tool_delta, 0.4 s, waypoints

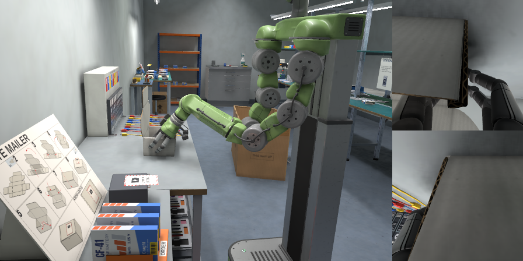R -182 454 1545, -69 72 13, -3 15 -99, 5, tips 19 -12 142, 18 9 139, -18 6 141, -18 -13 144. L -173 438 1340, -61 79 6, 1 8 -100, 14, tips 18 14 142, 18 -16 142, -18 -13 143, -18 13 143. Base. Camera 478, 1 26 97, 100 -3 0

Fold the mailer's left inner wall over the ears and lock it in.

R504501504501498500495t500504499i500492496m500488494r500518492 L498502498512499491486t500486495i500524491m500531485r500471487 B500500500
